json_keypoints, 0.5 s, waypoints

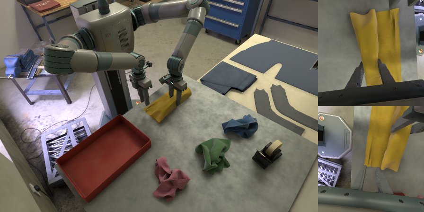R 486 -121 79, 9 0 -100, 100 -2 9, 31. L 577 25 36, 0 -1 -100, -100 2 0, 42. Base. Camera 1134 -585 887, -51 45 -73, 70 71 -5
{"right": {"points": [474.8, -121.1, 198.4, 460.3, -120.2, 76.5, 511.1, -121.2, 81.2]}, "left": {"points": [577.7, 26.5, 156.4, 546.0, 26.1, 36.5, 608.5, 24.7, 36.3]}, "base": [0.0, 0.0, 0.000]}

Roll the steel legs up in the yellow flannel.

{"right": {"points": [474.2, -119.9, 199.0, 460.4, -119.5, 77.1, 511.2, -120.4, 82.0]}, "left": {"points": [577.7, 26.5, 150.4, 550.9, 26.0, 30.5, 603.6, 24.8, 30.3]}, "base": [0.2, 0.0, 0.000]}
